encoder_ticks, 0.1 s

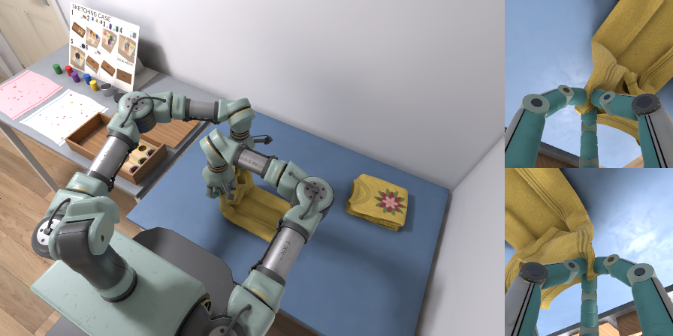R joints 94 6 -86 100 -123 109 124, 430 70 131, 3 8 -100, -42 90 6, 3, tips 0 -9 144, 8 5 144, -8 5 144. L joints 102 17 -103 79 -108 100 -86, 561 69 129, 0 0 -100, -42 -91 0, 3, tips 0 10 143, 10 -4 144, -6 -3 142. Torso joints 299. Base. Camera -24 -304 1016, 53 30 -79, 50 -86 1
3113,2120,1068,3183,652,3284,3457,3,0,-9,144,8,5,144,-8,5,144,3210,2238,880,2943,820,3191,1071,3,0,10,143,10,-4,144,-6,-3,142,299,0,0,2048

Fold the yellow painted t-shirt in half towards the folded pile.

3119,2175,1081,3233,660,3284,3453,15,0,9,133,-17,-9,124,16,-9,124,3216,2200,890,2910,832,3200,1073,12,0,-6,134,-15,8,125,15,8,125,299,0,0,2048
